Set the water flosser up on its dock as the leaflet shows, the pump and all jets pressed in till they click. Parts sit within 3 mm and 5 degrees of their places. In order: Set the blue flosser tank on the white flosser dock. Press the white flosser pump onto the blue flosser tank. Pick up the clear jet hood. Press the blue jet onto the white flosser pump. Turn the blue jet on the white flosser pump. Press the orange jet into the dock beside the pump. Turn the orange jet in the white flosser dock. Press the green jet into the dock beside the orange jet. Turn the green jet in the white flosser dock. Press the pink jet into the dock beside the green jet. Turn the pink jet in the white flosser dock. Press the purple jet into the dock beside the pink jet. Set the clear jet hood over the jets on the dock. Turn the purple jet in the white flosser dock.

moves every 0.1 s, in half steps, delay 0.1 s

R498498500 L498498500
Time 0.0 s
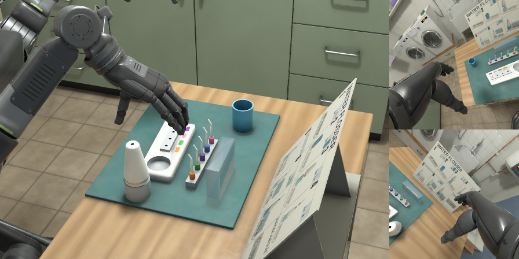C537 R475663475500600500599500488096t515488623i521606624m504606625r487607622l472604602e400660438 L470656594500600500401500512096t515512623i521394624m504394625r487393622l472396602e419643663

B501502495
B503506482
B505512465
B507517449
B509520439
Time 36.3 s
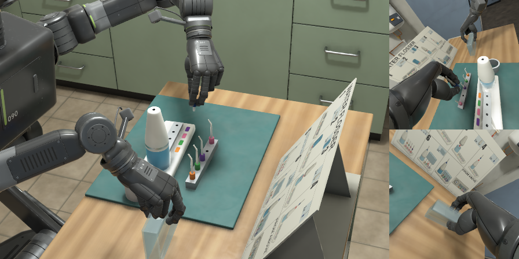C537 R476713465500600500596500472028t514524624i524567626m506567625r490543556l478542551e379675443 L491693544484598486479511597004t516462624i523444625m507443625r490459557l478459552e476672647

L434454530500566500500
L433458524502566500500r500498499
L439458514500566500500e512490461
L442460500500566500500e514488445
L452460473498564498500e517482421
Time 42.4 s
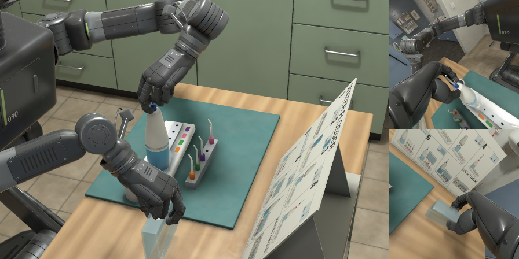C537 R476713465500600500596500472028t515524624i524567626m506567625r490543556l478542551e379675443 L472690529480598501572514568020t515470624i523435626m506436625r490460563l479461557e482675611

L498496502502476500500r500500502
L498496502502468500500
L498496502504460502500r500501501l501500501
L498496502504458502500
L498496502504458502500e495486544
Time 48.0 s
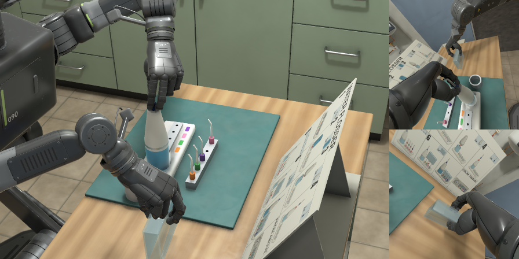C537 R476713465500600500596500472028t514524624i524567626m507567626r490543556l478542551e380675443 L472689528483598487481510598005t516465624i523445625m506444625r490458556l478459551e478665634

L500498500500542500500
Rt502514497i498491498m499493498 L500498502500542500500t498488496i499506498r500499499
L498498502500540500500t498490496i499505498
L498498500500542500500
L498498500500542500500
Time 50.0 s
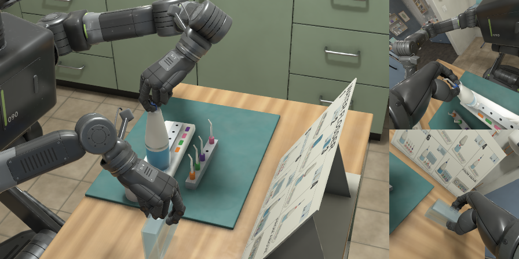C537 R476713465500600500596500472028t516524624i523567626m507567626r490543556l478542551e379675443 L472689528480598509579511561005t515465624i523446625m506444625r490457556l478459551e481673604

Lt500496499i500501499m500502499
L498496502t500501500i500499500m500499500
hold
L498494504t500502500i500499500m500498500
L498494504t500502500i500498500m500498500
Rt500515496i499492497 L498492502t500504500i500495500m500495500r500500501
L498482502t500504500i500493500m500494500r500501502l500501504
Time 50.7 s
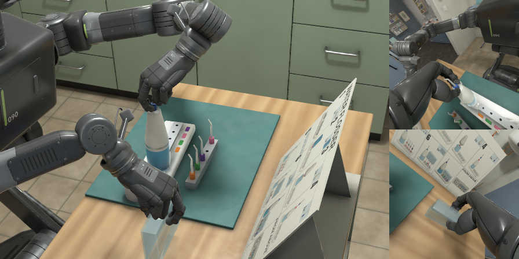C537 R476714465500600500596500472028t516524624i523567626m507567626r490543556l478542551e379675443 L472689528480598509578511561011t515468624i524443625m506441625r490457556l478459551e481673604

L498468502t500502500r500502506l500501503
L498444502m500498500r500501504l501502506
L500424502r500501506l501501504e482450473
L512412493502498500500r500501505l500500503
L525418482502492498500l500500502
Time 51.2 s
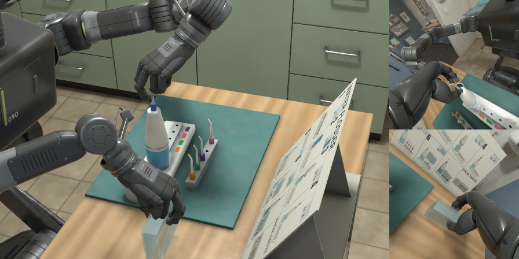C537 R476713465500600500596500472028t515524624i523567625m507567626r490543556l478542551e379675443 L472677528480598509578511561019t515470624i524436625m506436625r490459563l479461557e477664599

L542470471500486500500r500500502
L554530464500484500500
L560578464500482500500
L556592464500484498500l500500501
L546598471500486498500
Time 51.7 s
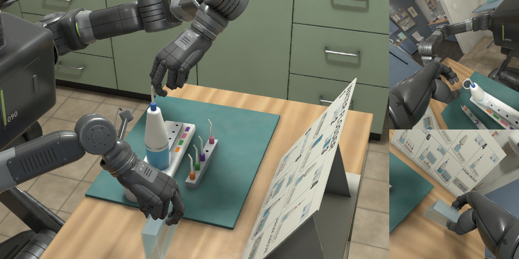C537 R476714465500600500596500472028t515524624i523567625m507567626r490543556l478542551e380675443 L484679520478597507570511570019t515470624i524436625m506436625r490460566l478461559e475666589

L535600476500488498500e509546491
L525602484e512550503
L517598491498494500500e513550511
L508582497498496500500
L502556502
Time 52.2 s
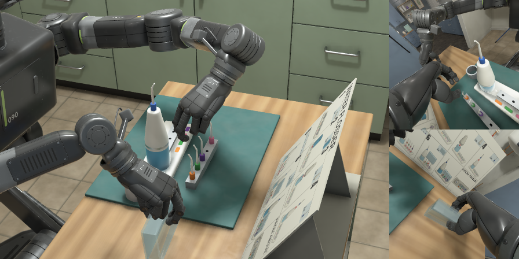C537 R476714465500600500596500472028t515524624i523567625m507567626r490543556l478542551e379675443 L492704514478597506565510576019t515470624i524436625m506436625r490460566l478461560e478678589

L498532504
L498512502
hold
hold
hold
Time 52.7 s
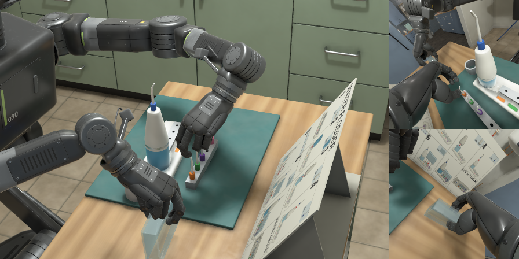C537 R476714465500600500596500472028t515524624i523567625m507567626r490543556l478542551e379675443 L492710514479598505564510576019t515470624i524436625m506436625r490460566l478461560e478681590

L498512502500498500500
L500528502500496500500
L500546504
L500554504
L498558504
L498556502
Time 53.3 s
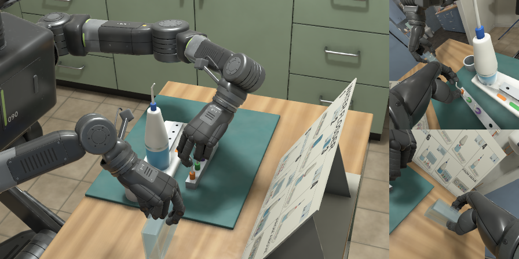C537 R476714465500600500596500472028t515524624i523567625m507567626r490543556l478542551e379675443 L492720514478598505563510577019t515470624i524436625m506436625r490460566l478461560e480687593

Ri500493498m499493497 L498544502
L498530502e500512502
L498516504
hold
hold
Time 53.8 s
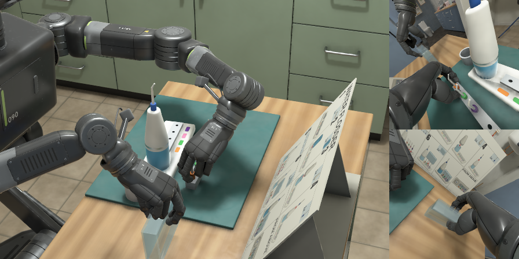C537 R476714465500600500596500472028t515524624i524567625m506567625r490543556l478542551e379675443 L492729514478598505563510577019t515470624i524436625m506436625r490460566l478461560e480690594

hold
Lt500498500i500503500m500503500
Lt500496500i500505500m500505500
Li500505500m500505500
Lt500496500i500505500m500505500
Lt500496500i500505500m500505500
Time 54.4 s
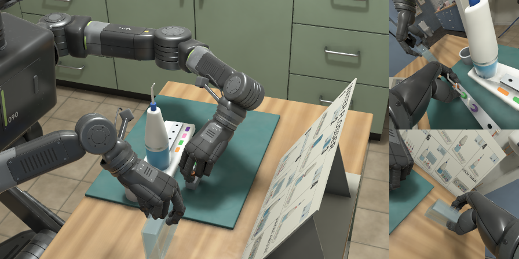C537 R476714465500600500596500472028t515524624i524567625m506567625r490543556l478542551e379675443 L492729514478598505563510577011t515467624i524441625m506441625r490460566l478461560e480690594

Li500505500m500505500
Lt499500500i500503500m500501500
Lt500492497i499504498m500504497r500500499l501500499
Lt501483494i498507497m500507496r500500497l501500497
Lt503477491i497510496m499510495
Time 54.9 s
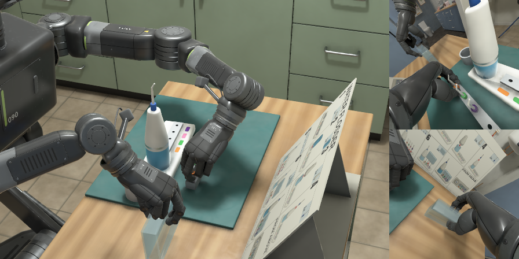C537 R476714465500600500596500472028t515524624i524567625m506567625r490543556l478542551e379675443 L492729514478598505563510577006t515465624i524445625m506444625r490460565l479461559e480690594

L498494502m499510495r500500497l501500497
L498476502i498511496m499511495r500500497l501500498
L498452502i498511495l500500498
L498426502t502480492r500500497l500500498
L500408506500498500500
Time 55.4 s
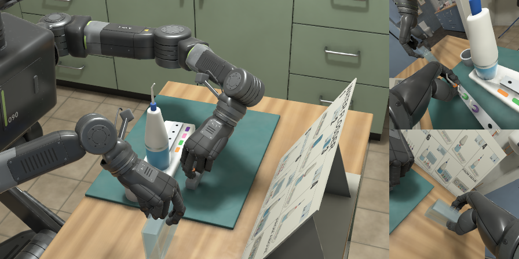C537 R476714465500600500596500472028t515524624i524567625m506567625r490543556l478542551e379675443 L492723514478598505563510577003t515463623i524446625m505444625r490460561l479461555e480687593

L511394517500488500500m500511494r500499497l500499498e495444508
L526392534500474500500e502440534
L544422557500456500500
L551466571500444500500i497509496r499499498l500499498
L545498569500438500500
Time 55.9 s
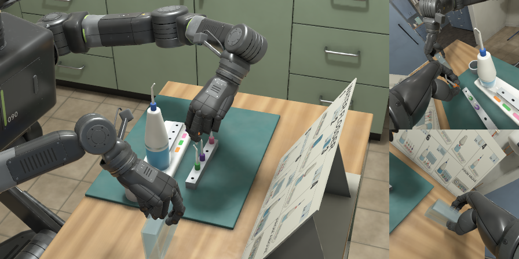C537 R476714465500600500596500472028t515524624i524567625m506567625r490543556l478542551e379675443 L498701521478598500545510589003t515463624i524446625m506444625r491459558l479459553e482677606

L528508558498436498500
L505512546498436498500i498510496r500498499e496502619
L490512537498436498500e487494609
L480512529498436498500e482486593
L474514526498436498500e479476576
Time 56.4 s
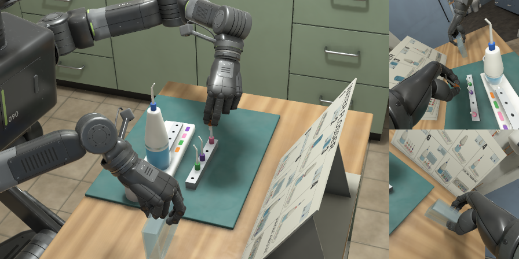C537 R476714465500600500596500472028t515524624i524567625m506567625r490543556l478542551e379675443 L503704533483598488492511599003t515463624i524446625m506444625r490457556l478459551e480676634

L467514520500436498500
L463514518500436500500
L459514515500436498500
L457512515500436498500
L455514513500436498500
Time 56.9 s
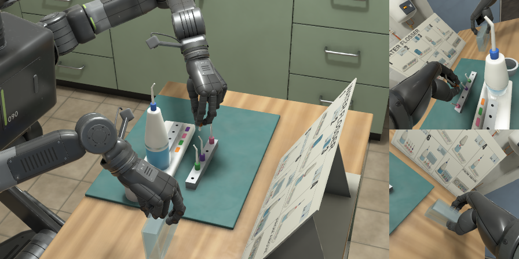C537 R476713465500600500596500472028t515524624i524567625m506567625r490543556l478542551e380675443 L495708538493598481443511581003t515463624i524446625m506444625r490457556l478459551e475669645

L455512511500436498500
L454512509500436498500
L454512509502434498500e506462441
L454514509502434498500e505458424
L454512507502436498500e502458410
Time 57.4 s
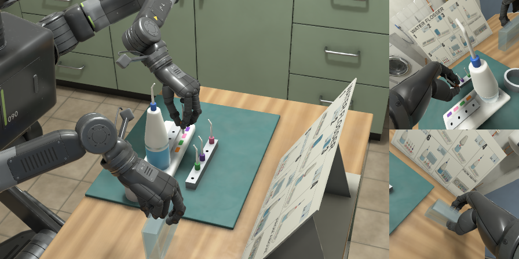C537 R477713465500600500596500472028t515524624i524567625m506567625r490543556l478542551e380675443 L484712540505598481409513539003t515463623i524446625m506444625r490457556l478459551e476661635

L454514507504438498500
L458514509504444500500
L470522506502458500500
L482530505502476500500
L492524505502490502500
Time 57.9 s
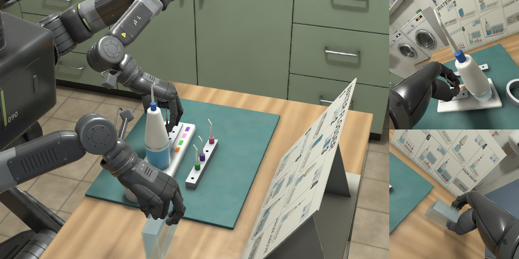C537 R476714465500600500596500472028t515524624i524567625m506567625r490543556l478542551e380675443 L476716542514598486401514497003t515463623i524446625m506444625r490457556l478459551e476656617

hold
hold
hold
hold
L498500500502500500500
L498504500
